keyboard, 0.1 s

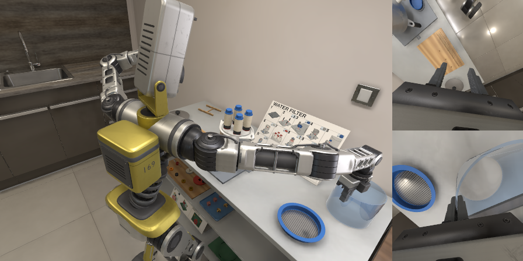R 598 651 577, 0 100 0, 93 0 37, 3. L -120 415 1072, 1 100 -1, -99 1 14, 50. Base. Camera 767, 1 53 85, 100 -3 0

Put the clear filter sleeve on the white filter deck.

R> a2 r20 w1 x2
